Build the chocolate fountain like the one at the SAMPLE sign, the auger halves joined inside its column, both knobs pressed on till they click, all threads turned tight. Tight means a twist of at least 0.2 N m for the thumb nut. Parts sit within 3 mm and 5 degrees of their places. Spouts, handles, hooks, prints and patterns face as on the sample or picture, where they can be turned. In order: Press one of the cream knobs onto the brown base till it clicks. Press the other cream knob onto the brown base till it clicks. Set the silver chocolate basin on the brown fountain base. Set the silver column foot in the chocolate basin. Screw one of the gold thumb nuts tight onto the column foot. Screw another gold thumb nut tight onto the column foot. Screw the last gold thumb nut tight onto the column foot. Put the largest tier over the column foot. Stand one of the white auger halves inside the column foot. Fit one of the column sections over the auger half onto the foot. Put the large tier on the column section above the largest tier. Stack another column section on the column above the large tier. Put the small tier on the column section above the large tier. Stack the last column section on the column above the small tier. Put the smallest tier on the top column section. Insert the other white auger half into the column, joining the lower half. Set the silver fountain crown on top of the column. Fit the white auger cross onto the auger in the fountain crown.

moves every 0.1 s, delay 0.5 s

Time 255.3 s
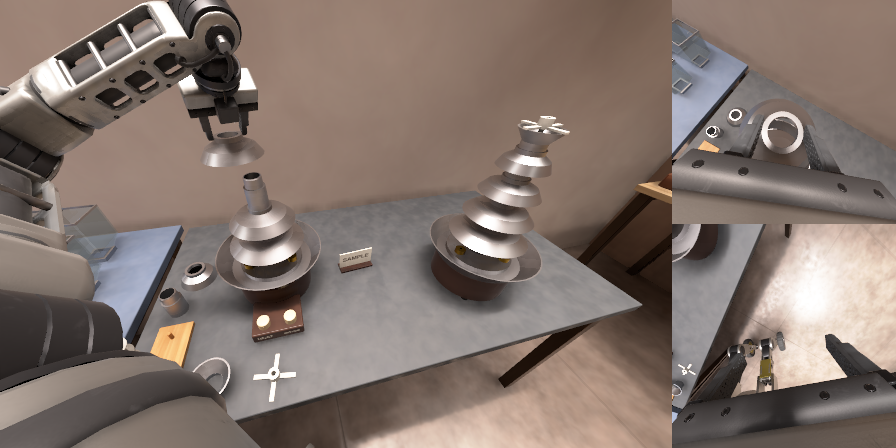C538 R611556264500600500586500448110e620513193 L447534369466576555584499554055e405519314 E531538

hold
hold
L500500500
L500501500
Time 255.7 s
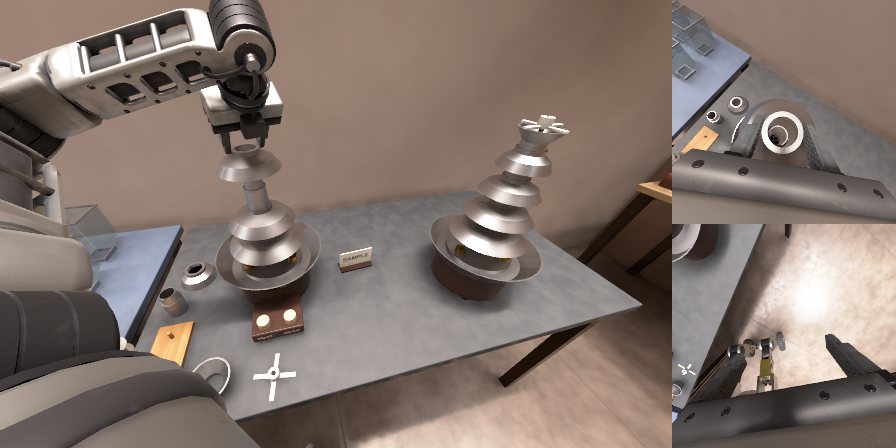C538 R611556264500600500586500448110e620513193 L454540364463576554582500557055e407516315 E531538

L499510500
L499520500
L499524501
L499523500
L500517500
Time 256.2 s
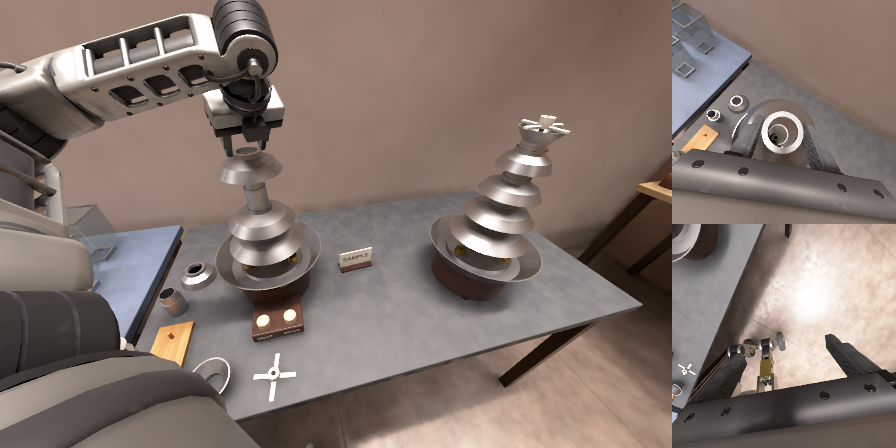C538 R611556264500600500586500448110e620513193 L454540364463576553582500557055e407516315 E531538

L500512500
L500509500
L500509499
L500509499
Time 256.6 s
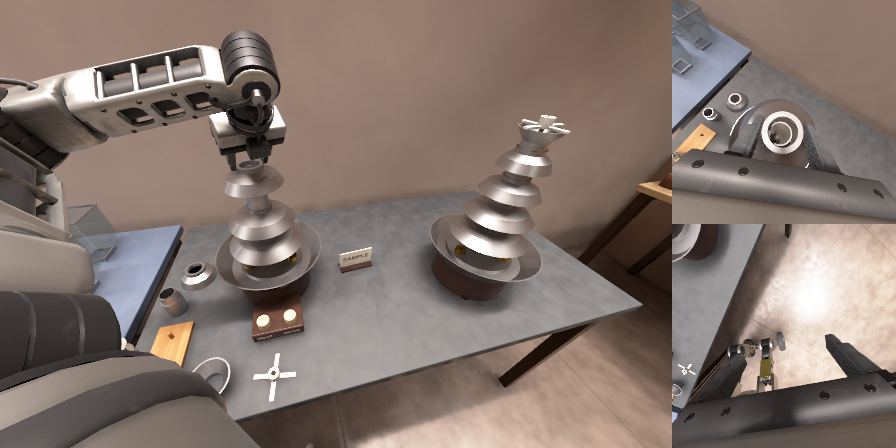C538 R611556264500600500586500448110e620513193 L453551364463576553582500557055e405520315 E531538

L500508500
L500505500500500499500
hold
hold
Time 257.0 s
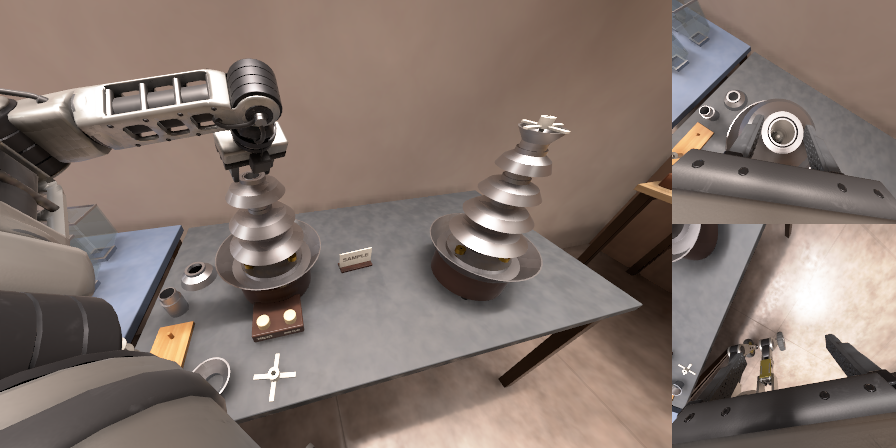C538 R611556264500600500586500448110e620513193 L453555364463576553582500557055e404522315 E531538

L500503500499500500520
hold
L500502500
hold
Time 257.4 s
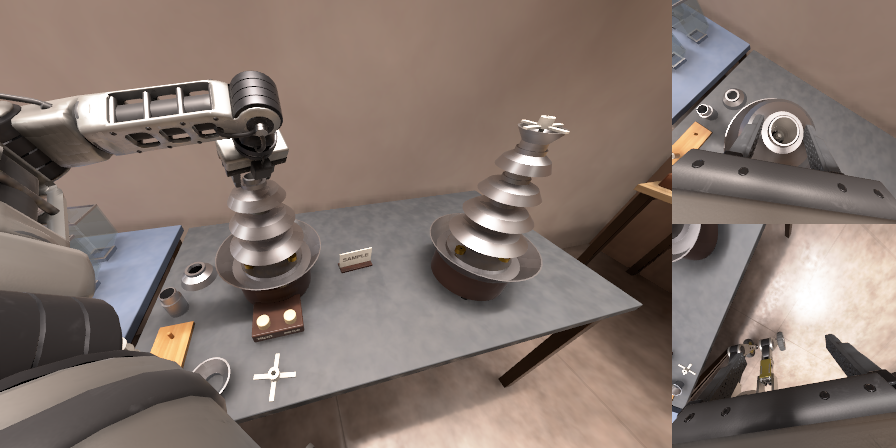C538 R611556264500600500586500448110e620513193 L453557364464576554582499557055e404522315 E531538

hold
hold
hold
hold
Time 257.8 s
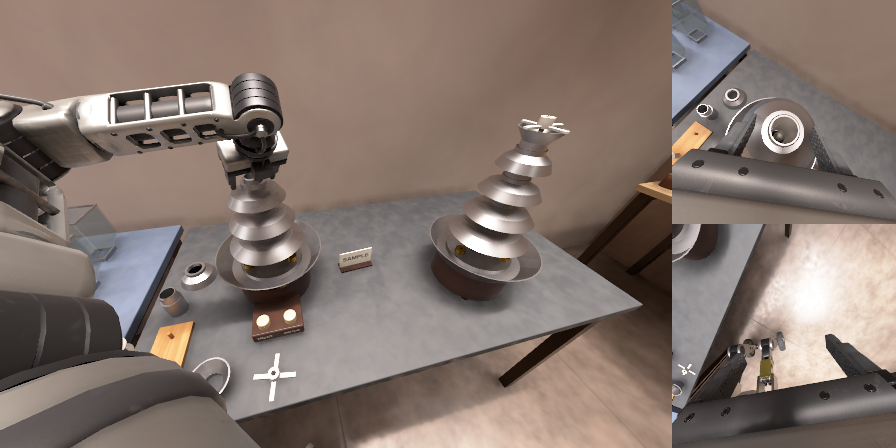C538 R611556264500600500586500448110e620513193 L453557364464577553582500557075e404523315 E531538

hold
L500499500
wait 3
L500490500
L500479500
L500472501e502490500
L500474505500500500505e505488501
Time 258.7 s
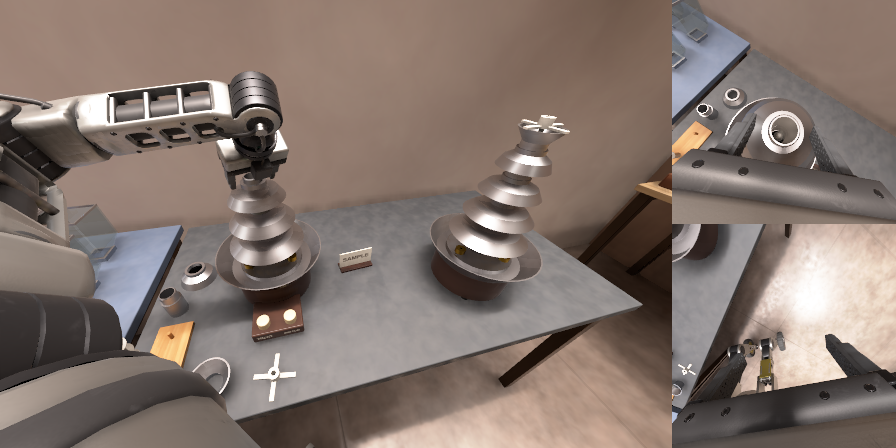C538 R611556264500600500586500448110e620513193 L453557364464577553582500557075e404522315 E531538

L501487520e507492504
L501501534e510495507
L501505534
L501503525
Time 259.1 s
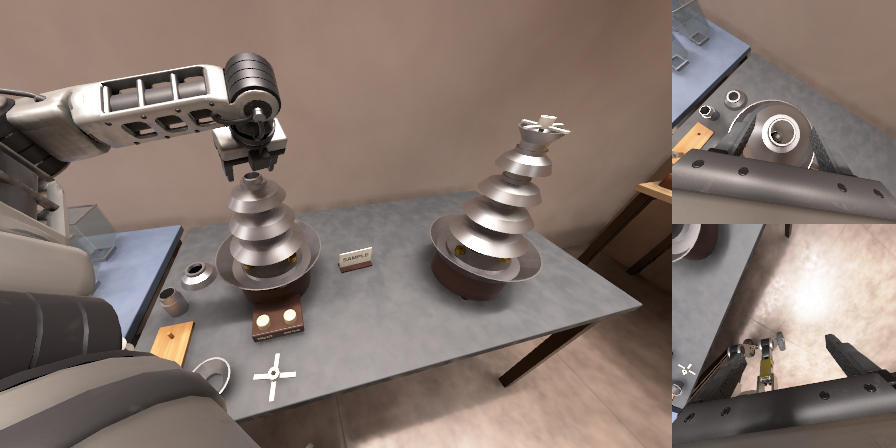C538 R611556264500600500586500449110e620513193 L453548365464577553582499557075e405520315 E531538

L500501513
L500500504
hold
hold
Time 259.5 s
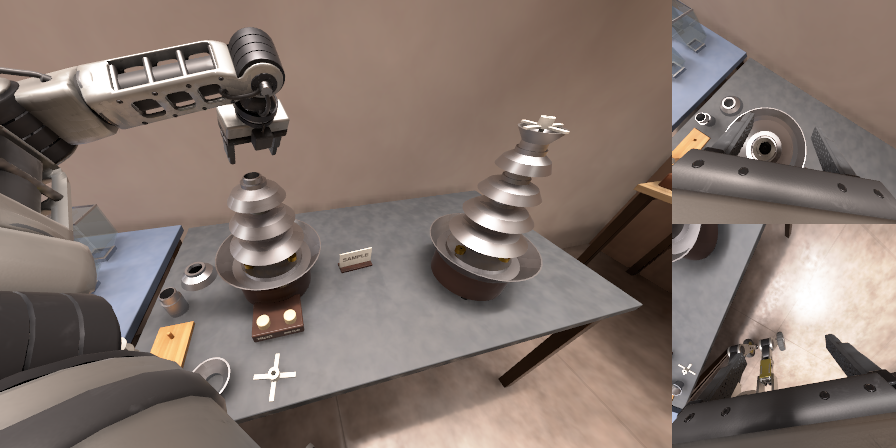C538 R611556264500600500586500449110e620513193 L453547377464577553582500557080e409517317 E531538

B500500502
B501500510
B503500521
L499501501 B504500533
R500500501 L499501501 B505500543
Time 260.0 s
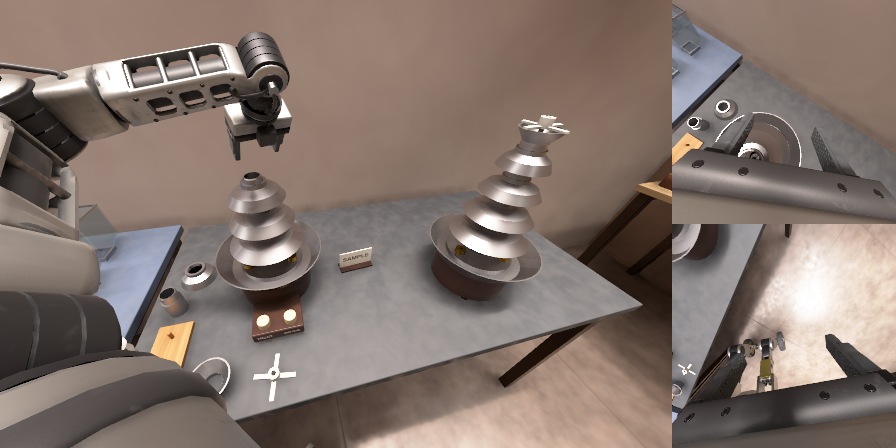C538 R611556264500600500586500448110e620513193 L453547379464577553582499557080e410517318 E531538

R499500501 L498500500 B505500552
B506501559
B507501566
R500500501 B508500571
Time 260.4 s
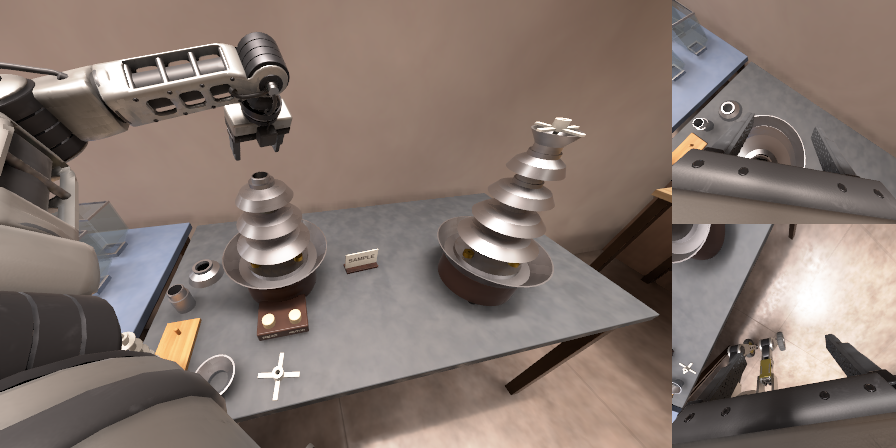C538 R611556264500600500586500448110e620513193 L453547379464577553582499557080e409517318 E531538

B508500575
R500500500 L500500499 B508501576
B508501577
B508500575
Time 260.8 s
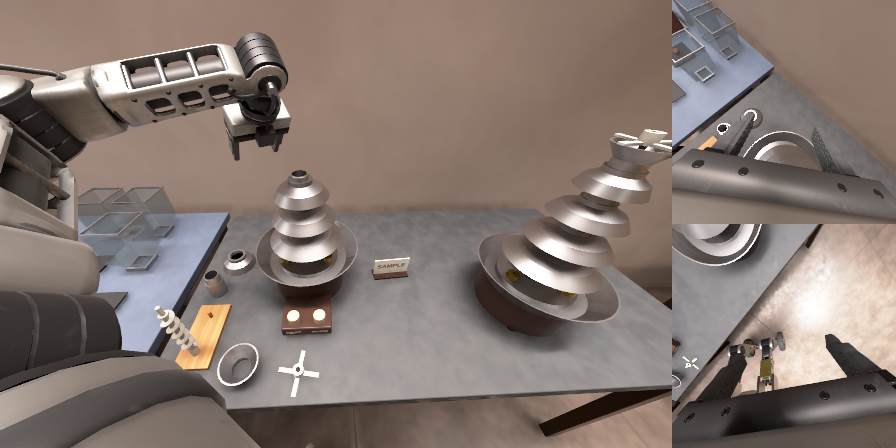C538 R611556264500600500586500449110e620513193 L453547379464577553582499557080e409517318 E531538

B508500572
B508501567
B507501561
B506500553
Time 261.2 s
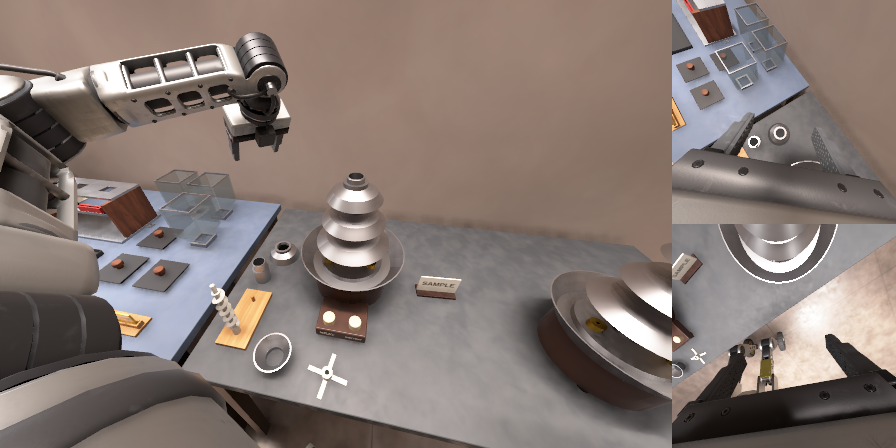C538 R611556264500600500586500448110e620513193 L453547379464577553582499557080e409517318 E531538

B505500545
R501500499 L501499500 B503500535
B502500524
L501500500 B501500513
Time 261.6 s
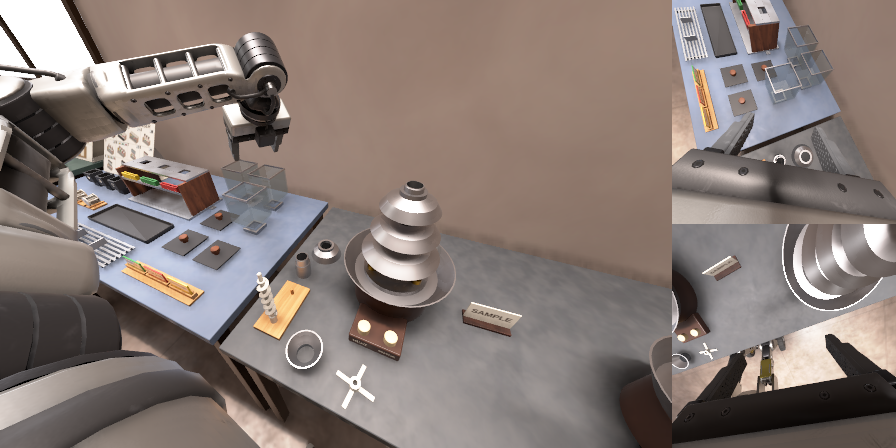C538 R611556264500600500586500449110e619513190 L453547379464577553582499557080e411517319 E531538

R501500498 L502500500
hold
hold
hold
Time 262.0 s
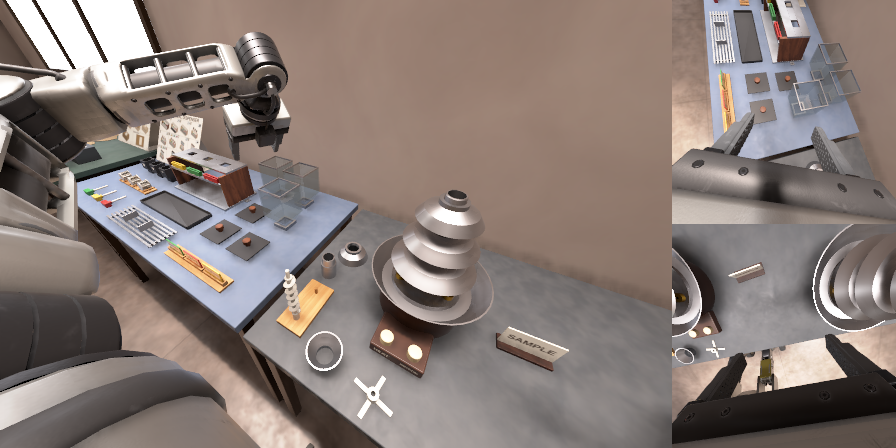C538 R611556264500600500586500449110e620513193 L453547379464577553582499557080e409517318 E531538

hold
L507512498499498499500
L515526497498495499500
L522537496497493498500
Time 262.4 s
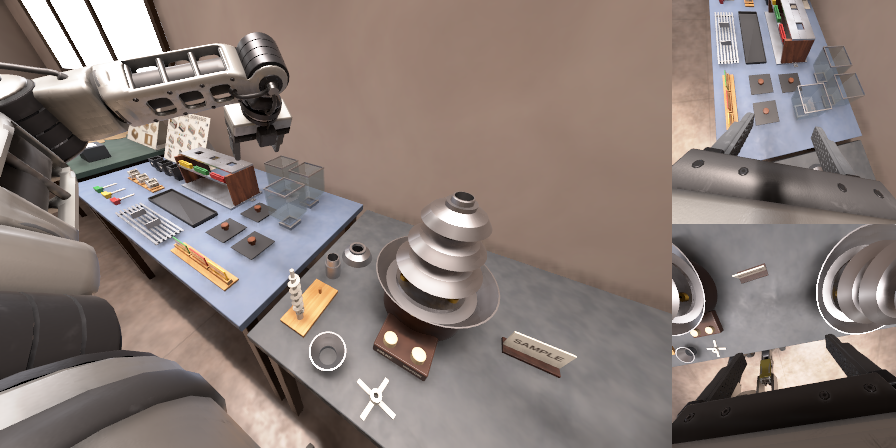C538 R611556264500600500586500448110e620513193 L453547379464577553582499557080e410517318 E531538

L526543495496491497500
L527545494496491497500
L528544494497491496500e528505515
L530544494497491496500
L531543493496491496500
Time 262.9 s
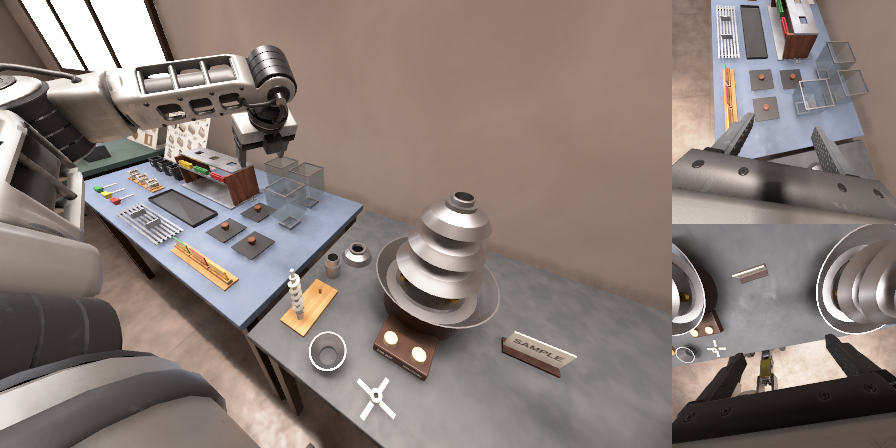C538 R611556264500600500586500448110e620513193 L458555379462578550579500561080e415518322 E531538

L531543493496492496500
L532542493497492496500
L532542493497491496500
L531543494497491496500
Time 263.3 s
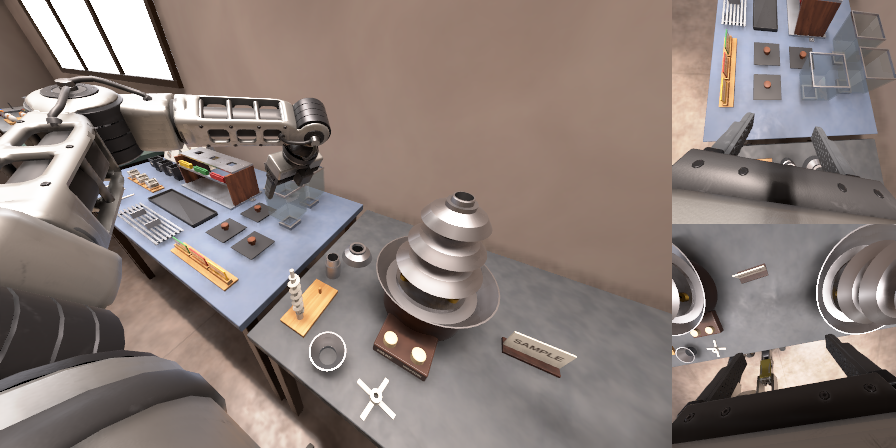C538 R611556264500600500586500448110e620513193 L470575376460583540570499572080e427521329 E531538

L527545495498491496500
L521546496498492496500
L512539498498494496500e518520500
L504529500499496497500e509512499
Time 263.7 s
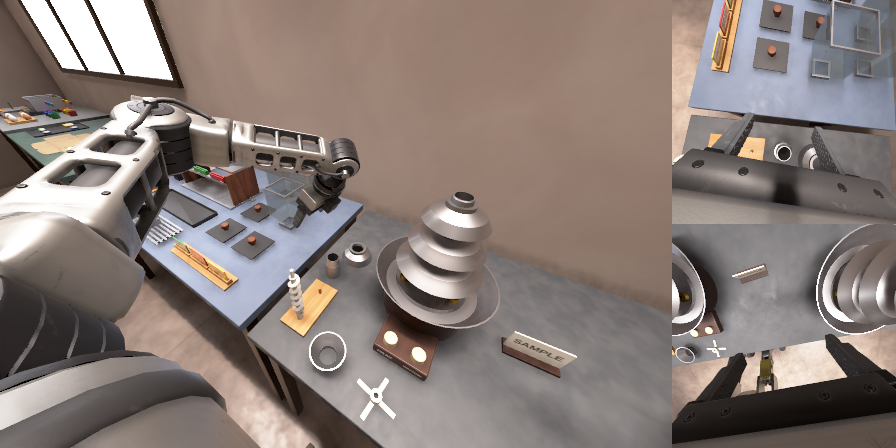C538 R611556264500600500586500448110e620513193 L484594373460587530559500581080e443528334 E531538

L500516501
hold
L500500500500500500500
hold
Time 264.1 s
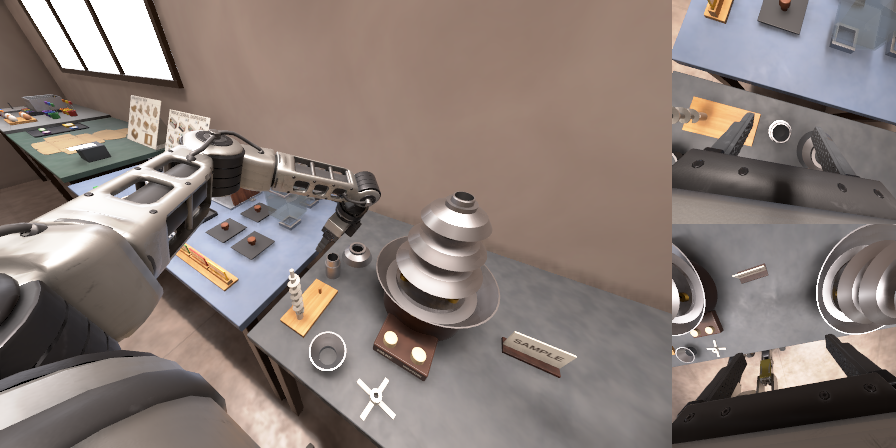C538 R611556264500600500586500448110e620513193 L495616371462590520547500588080e454539335 E531538

L500501500
L500510500
L500520500
L500526500
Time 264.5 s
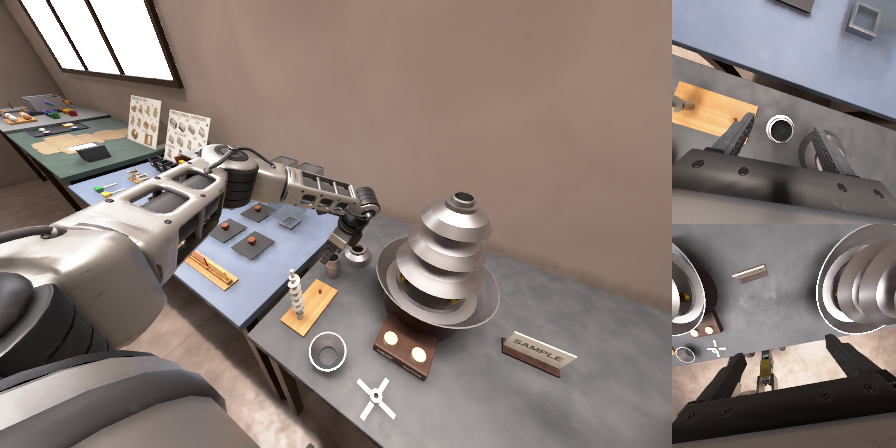C538 R611556264500600500586500449110e620513193 L495620371462591519545500589080e455541334 E531538

L501527500
L500524500
L500521500
L500516500
L501512500
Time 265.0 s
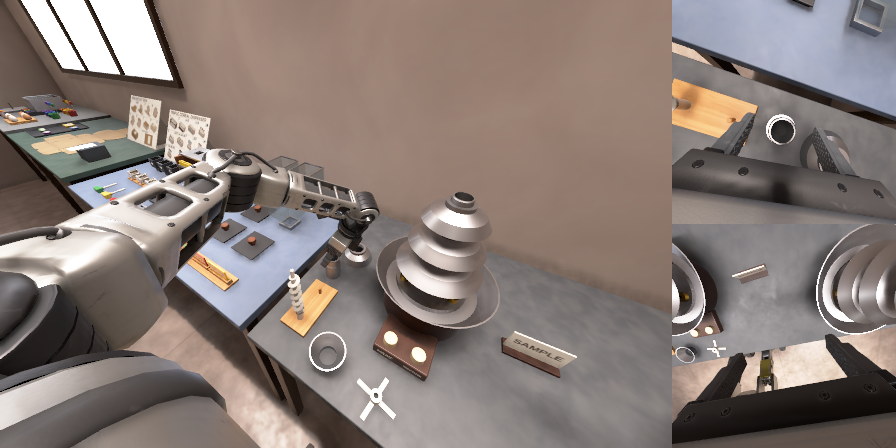C538 R611556264500600500586500448110e620513193 L495626371462591519545500589080e457545334 E531538

L501506500
hold
hold
L499500500500500500460
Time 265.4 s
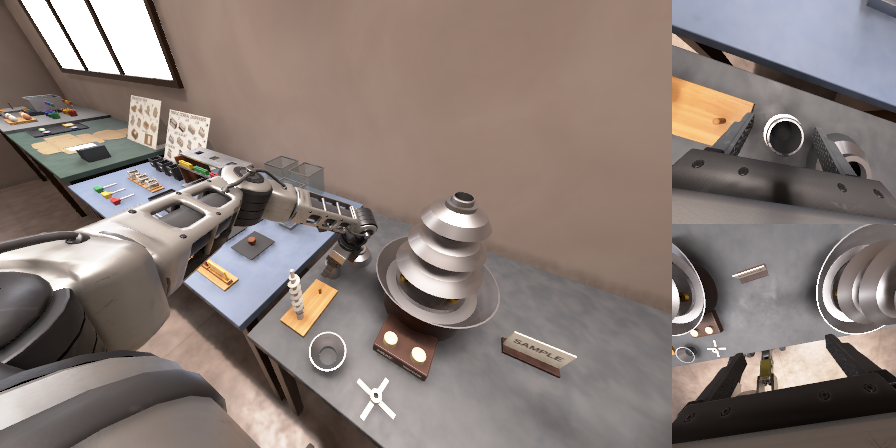C538 R611556264500600500586500448110e620513193 L496637371462591519545500589080e461551332 E531538

L499500500500500500460
L500500500500500500460
hold
hold
L500500500500500500460
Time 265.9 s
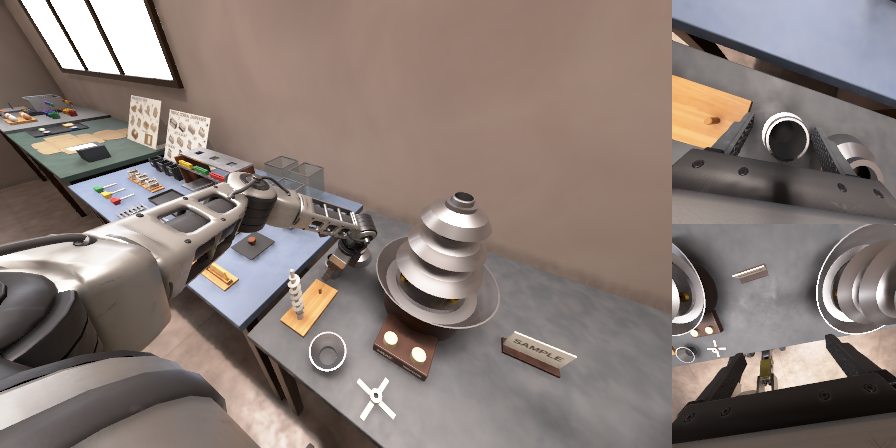C538 R611556264500600500586500448110e620513193 L496639371462591519546500589080e461552332 E531538

L500500500500500500490
L500500500500500500490
L500500500500500500490
hold
hold
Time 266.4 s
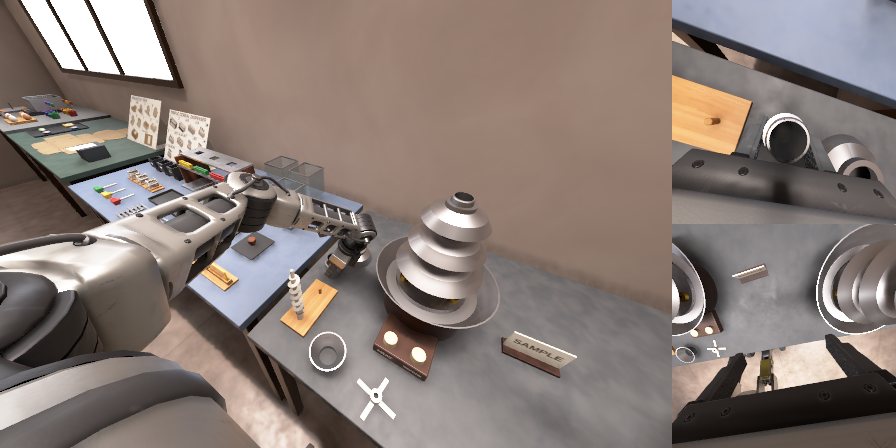C538 R611556264500600500586500448110e620513193 L496639371462591519546500589047e461552332 E531538

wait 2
L500489500
L501476500500502500500
L505464500500506500500
L510457499500509500500
L514452498500511500500
L517452497500512500500
L521453495500513501500e504473502
L523454493500513501500
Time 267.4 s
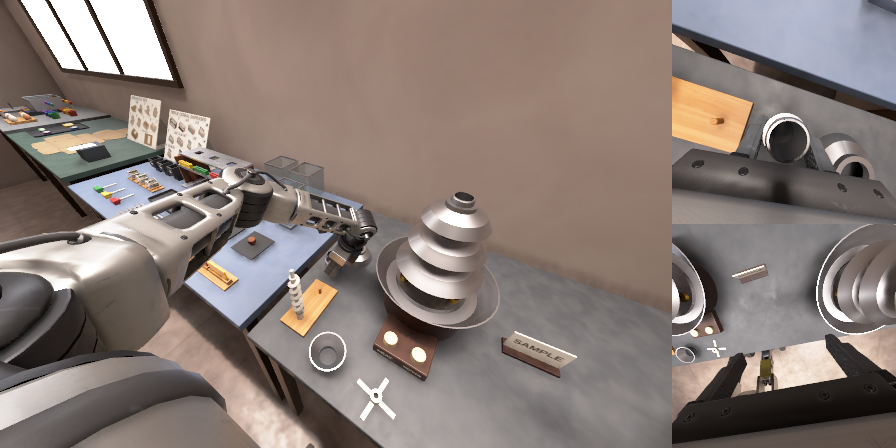C538 R611556264500600500586500448110e620513193 L496632371463591520548500588047e458546333 E531538

L524454492499512500500
L525455491499512500500
L526457490500513500500
L527457488500513500500
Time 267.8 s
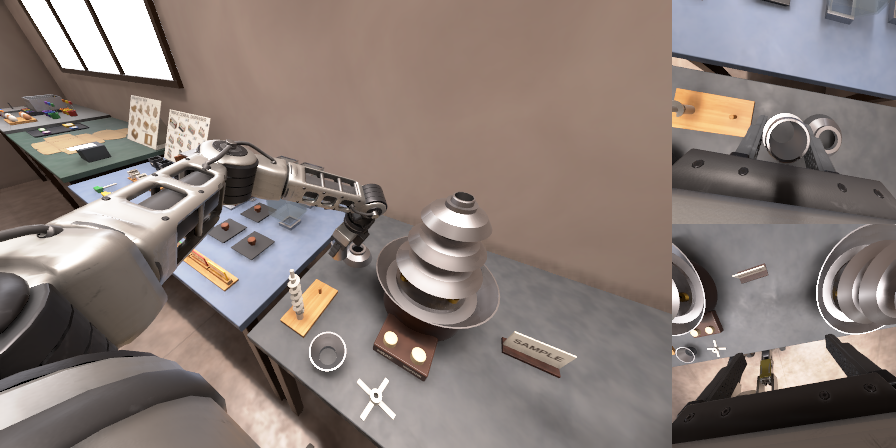C538 R611556264500600500586500448110e620513193 L503611370467591527563499578047e457534335 E531538

L527457487500513500500
L527458487500514500500
L528459486500514500500
L529460485500514500500
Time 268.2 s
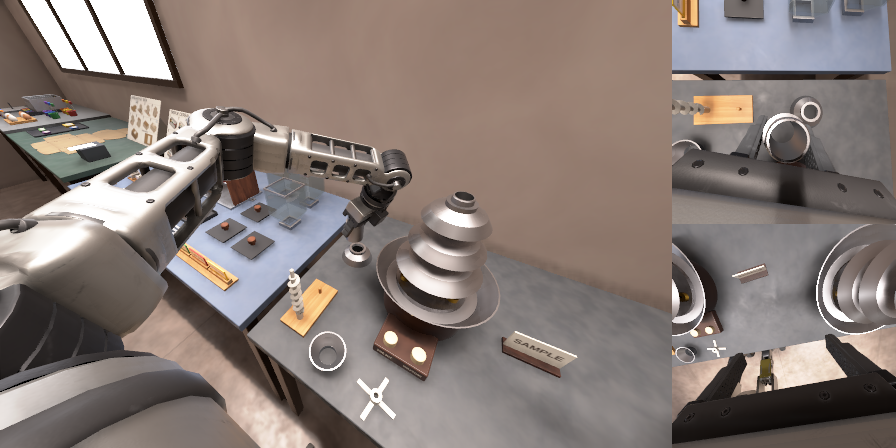C538 R611556264500600500586500448110e620513193 L514590366473591532577500564047e460525334 E531538

L530461485500515500500
L530461484500515500500
L531461483500516499500
L532463482500516499500
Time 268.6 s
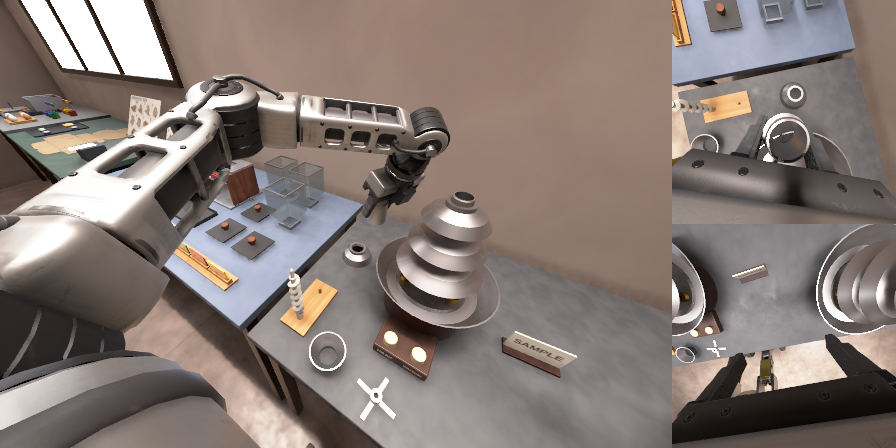C538 R611556264500600500586500449110e620513193 L526572360480591537588500547047e466516332 E531538

L532468483500517500500
L532473484501518500500
L529483486501518499500
L524494488500517499500
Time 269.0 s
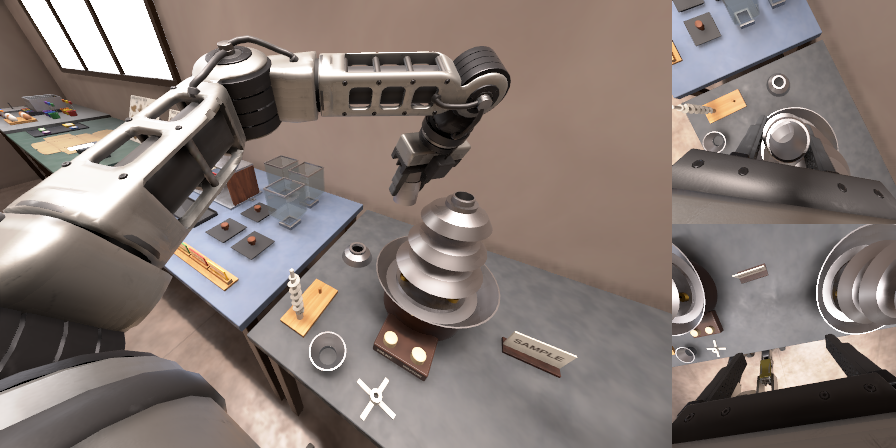C538 R611556264500600500586500448110e620513193 L539554353489591541597500525047e474508327 E531538

L516506493500513500500
L510513496500510500500
L504510498500506500500
L500503500
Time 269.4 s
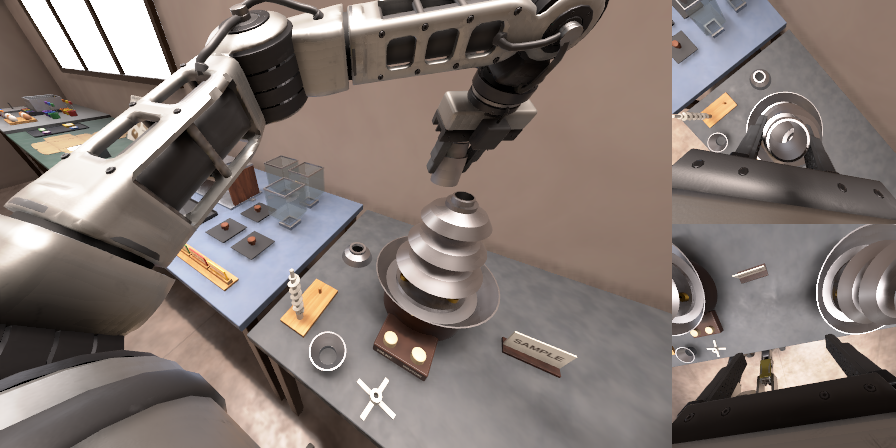C538 R611556264500600500586500448110e620513193 L553541346501591542600500498047e482503322 E531538

hold
hold
L500505500
L499510500e500500501
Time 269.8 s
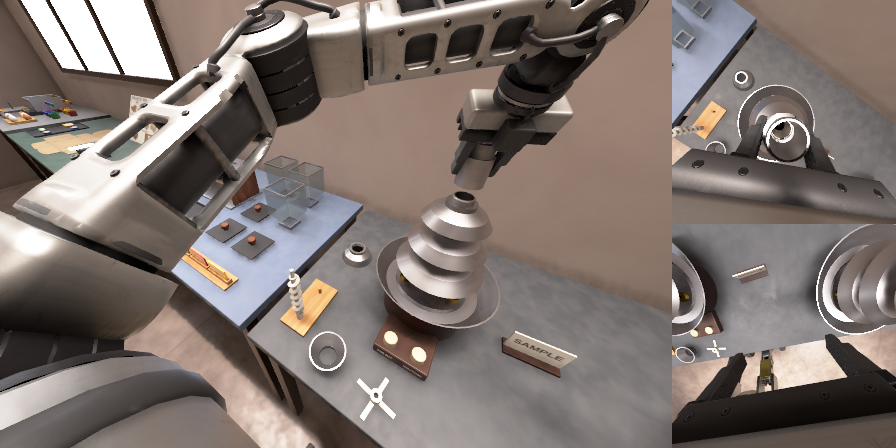C538 R611556264500600500586500449110e620513193 L560544343509591541598500480047e484505323 E531538

L499510500
L500507500
L500508500
L500508500
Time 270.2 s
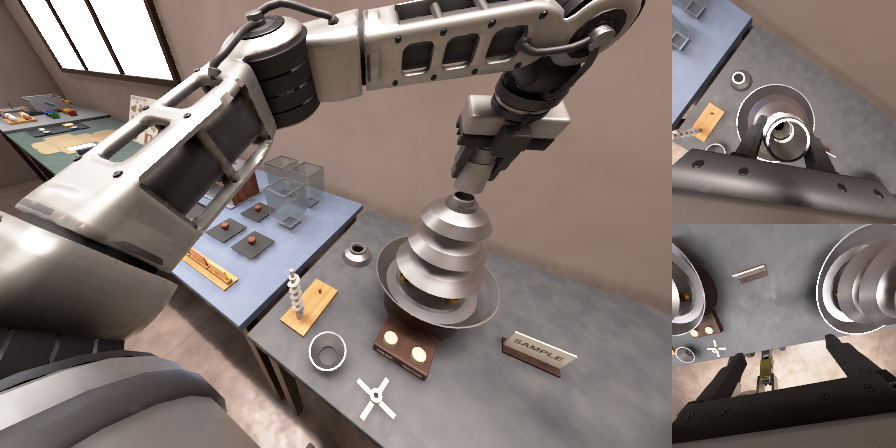C538 R611556264500600500586500448110e620513193 L560545343509591541598500479047e484506323 E531538

L500507500
L500506500
L500504500
hold
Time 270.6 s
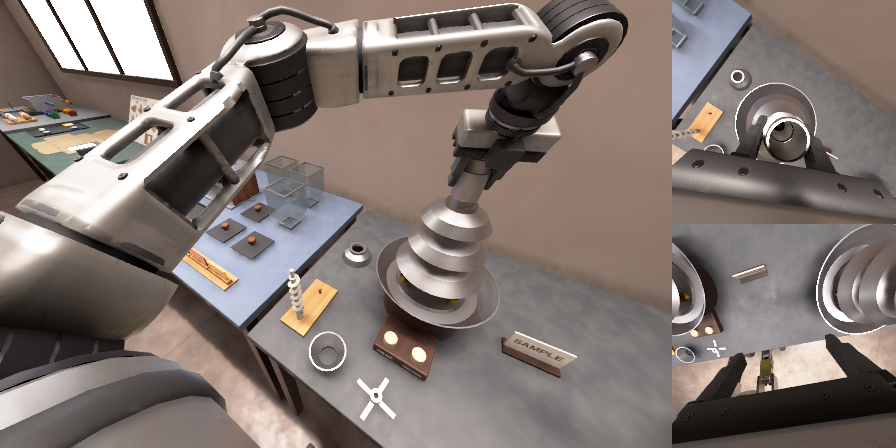C538 R611556264500600500586500448110e620513193 L560549343509591541598500479047e483507323 E531538

hold
L500502500500500500521
hold
hold
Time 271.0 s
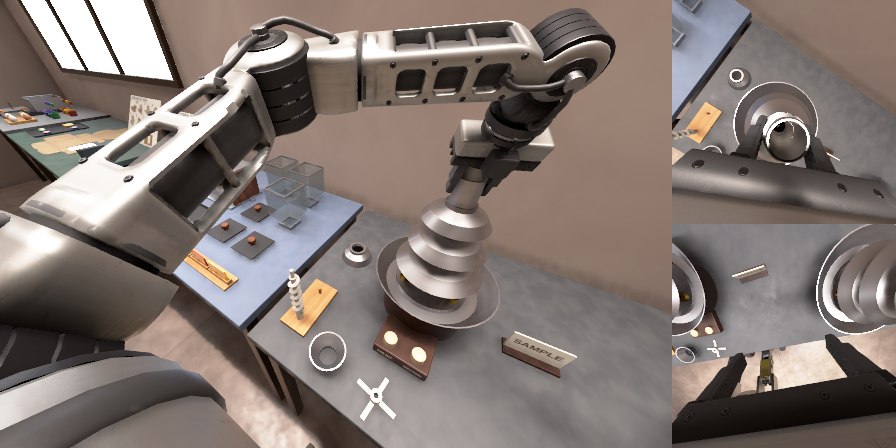C538 R611556264500600500586500448110e620513193 L560552343509591542598500479047e483508324 E531538

hold
hold
hold
L500488500
L500476500
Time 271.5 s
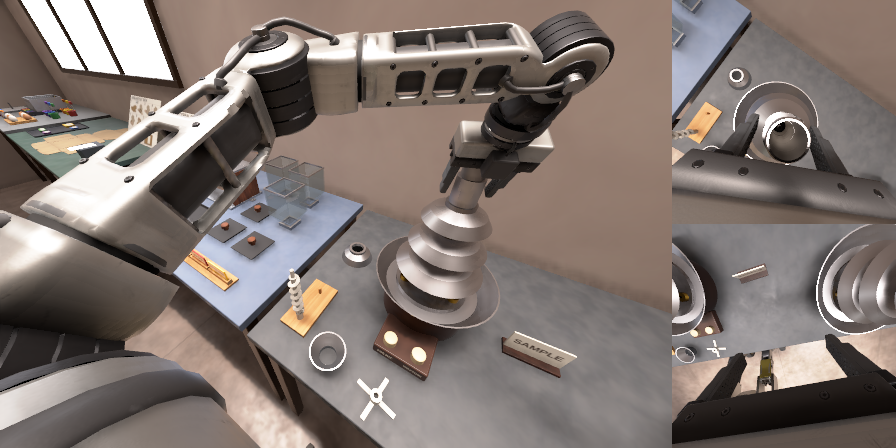C538 R611556264500600500586500448110e620513193 L560552343509591542598500479068e483508324 E531538

L501468504500502500500
L503467512501505500517
L505480528503509499500
L506497543504511499500
L503513549504511499500
L499522547504511498500
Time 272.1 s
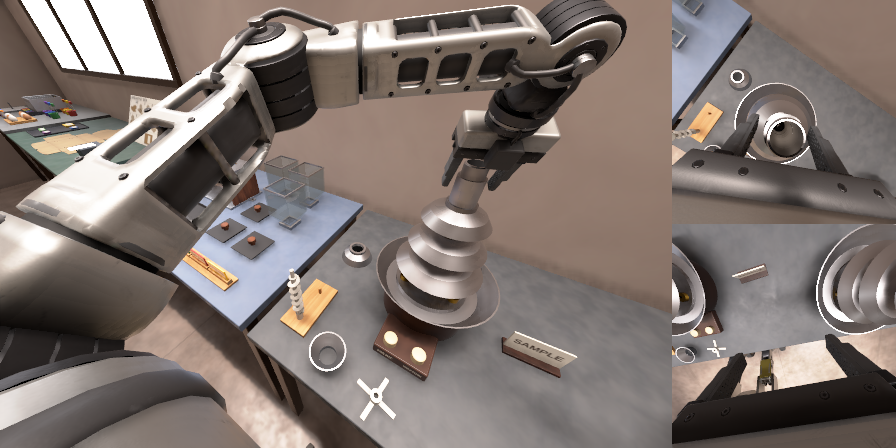C538 R611556264500600500586500448110e620513193 L560545343509591541598500479068e483505322 E531538

L494529543503510498500
L490533540503510498500
L486536536503510498500
L483538531503509498500
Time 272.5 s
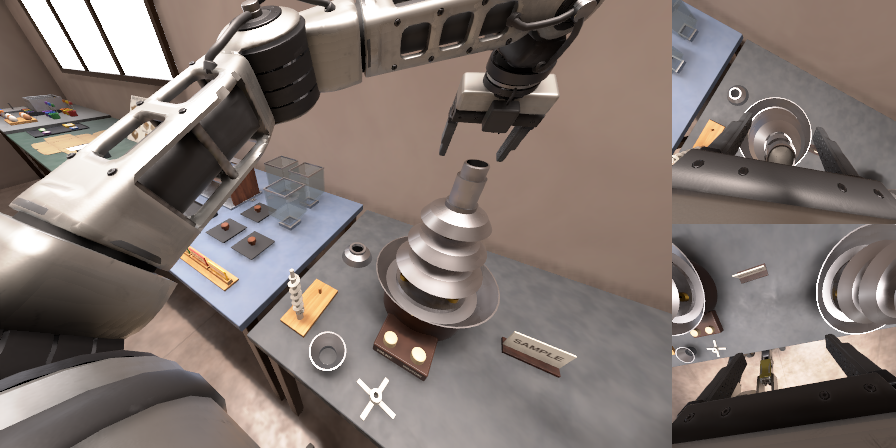C538 R611556264500600500586500449110e620513193 L562540360517588544593500464085e483506323 E531538

L480539526503509498500
L478540522503509498500
L475541519503508498500
L474541515502508498500
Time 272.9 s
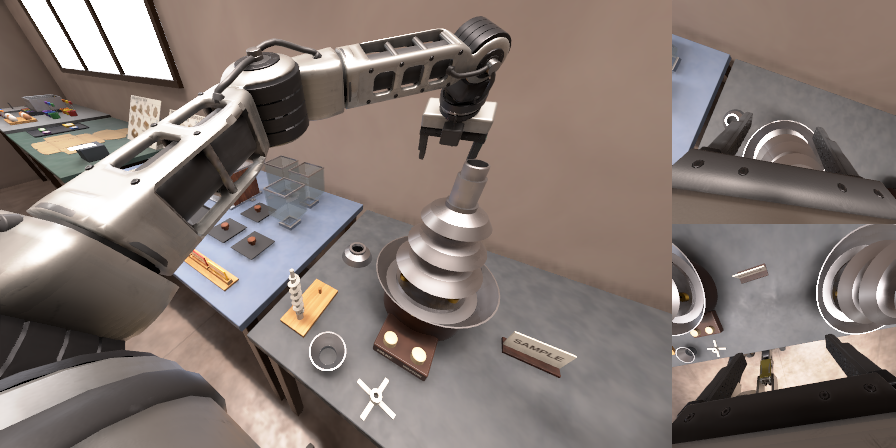C538 R611556264500600500586500449110e620513193 L558555378526586544586500449085e476516329 E531538

L472541511502509498500
L471541508502508498500
L470542504502508498500
L470542501502508498500
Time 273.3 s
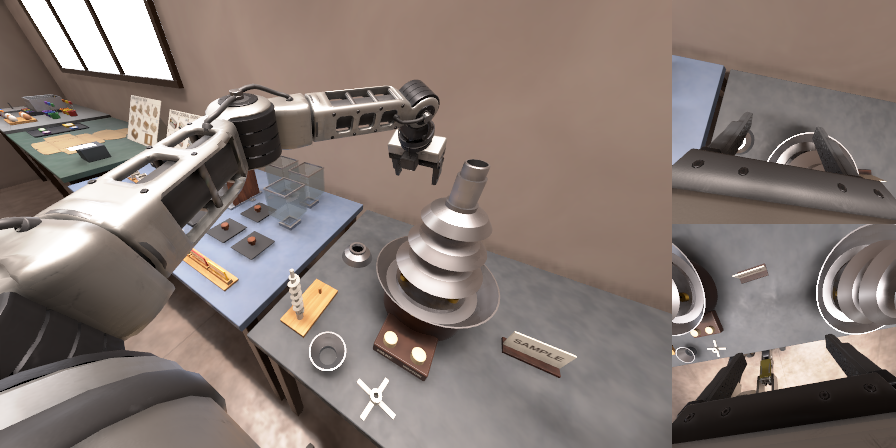C538 R611556264500600500586500448110e620513193 L548572388534583544579500438085e463527334 E531538

L471542499502508498500e474516497
L472543497501508498500
L475544495501508498500
L479545495502507498500
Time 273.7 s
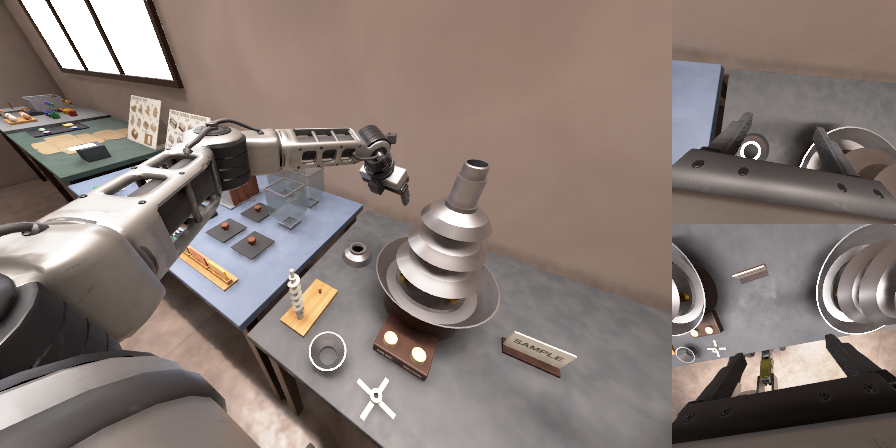C538 R611556264500600500586500448110e620513193 L537589392541581542571500430085e449537335 E531538

L488538497501506498500
L496529499501505499500
L499515500
L500505500500501500500
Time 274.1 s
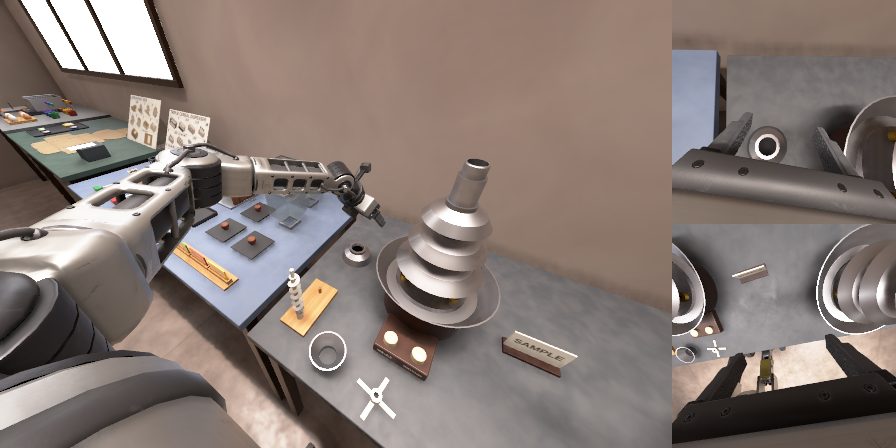C538 R611556264500600500586500448110e620513193 L523610391550578537560500420085e438544332 E531538

hold
hold
L500508500
L501516500
